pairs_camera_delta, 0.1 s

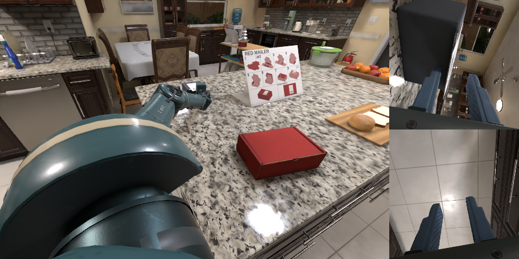R 534 260 132, 6 78 62, -55 -49 68, 32. L 24 -229 927, -8 -50 86, 1 -87 -50, 34. Base. Head 62 36. Camera 1359, 0 -81 -59

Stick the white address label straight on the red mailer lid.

R: position x=+0 y=+0 z=+0 | L: position x=+0 y=+0 z=+1 rotation rx=-0.2 ry=+0.2 rz=+0.0 | base forward=+0 left=+0 turn_left=+0.0 | head pan=-0.1 tilt=+0.0
